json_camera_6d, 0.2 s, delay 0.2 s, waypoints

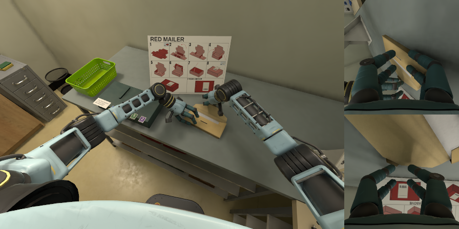R 209 -75 740, -3 7 100, -99 9 -4, 24, tips 19 -20 131, 19 20 131, -19 20 131, -19 -20 131. L 100 24 668, 76 55 35, -52 18 84, 24, tips 19 21 131, 19 -20 131, -19 -19 131, -19 18 131. Base. Head 10 54. Camera 1395, 0 -58 -81
{"right": {"position": [0.209, -0.075, 0.740], "rotation": [0.096, 0.993, -0.065, -0.995, 0.093, -0.041], "gripper": 0.024, "thumb": [0.019, -0.020, 0.131], "index": [0.019, 0.020, 0.131], "middle": [-0.019, 0.020, 0.131], "ring": [-0.019, -0.020, 0.131]}, "left": {"position": [0.100, 0.024, 0.668], "rotation": [-0.395, 0.817, -0.420, -0.520, 0.178, 0.836], "gripper": 0.024, "thumb": [0.019, 0.021, 0.131], "index": [0.019, -0.020, 0.131], "middle": [-0.019, -0.019, 0.131], "ring": [-0.019, 0.018, 0.131]}, "base": [0.000, 0.000, 0.000], "head": [0.181, 0.949]}

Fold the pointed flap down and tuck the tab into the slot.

{"right": {"position": [0.204, -0.074, 0.749], "rotation": [0.312, 0.950, -0.029, -0.943, 0.306, -0.133], "gripper": 0.024, "thumb": [0.019, -0.020, 0.131], "index": [0.019, 0.020, 0.131], "middle": [-0.019, 0.020, 0.131], "ring": [-0.019, -0.020, 0.131]}, "left": {"position": [0.099, 0.025, 0.671], "rotation": [-0.394, 0.816, -0.424, -0.522, 0.181, 0.833], "gripper": 0.024, "thumb": [0.019, 0.020, 0.131], "index": [0.019, -0.020, 0.131], "middle": [-0.019, -0.020, 0.131], "ring": [-0.019, 0.036, 0.134]}, "base": [0.000, 0.000, 0.000], "head": [0.190, 0.949]}
